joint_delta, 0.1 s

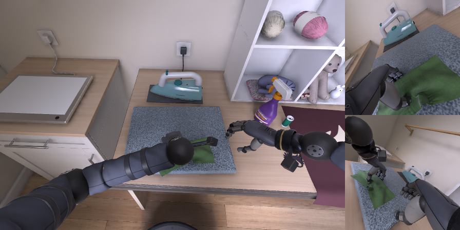R joints 19 82 -47 125 87 -16 -10, 424 -220 864, 13 37 -92, 74 58 34, 43, tips 14 18 124, 21 76 125, 4 76 125, -13 77 122, -27 79 110. L joints 35 11 -71 109 2 -103 84, 437 -23 778, -1 -6 -100, -97 -23 2, 49, tips 15 -15 124, 21 -79 126, 4 -79 125, -13 -76 122, -28 -76 109. Torso joints 662. Base. Head 0 50. Camera 127 0 1368, 64 0 -77, 0 -100 0

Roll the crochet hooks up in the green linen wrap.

Rt500500500i500499500m500500500r500500500l500499500 L500500500500500500500485t500497500i500504500m500501500r500503500l500500500 B500500500 E500499
